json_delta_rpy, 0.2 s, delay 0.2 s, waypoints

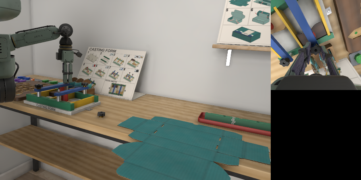R 661 102 957, 0 0 -100, 45 89 0, 31. Base. Camera -207 -740 1173, 87 44 -22, 46 -89 6

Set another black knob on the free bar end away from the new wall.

{"arm": {"position": {"x": 0.4, "y": -0.3, "z": -0.2}, "rotation": {"roll": 0.0, "pitch": 0.0, "yaw": 1.4}, "grip": 0.35}, "base": {"forward": 0.0, "left": 0.7, "turn_left": 0.0}}
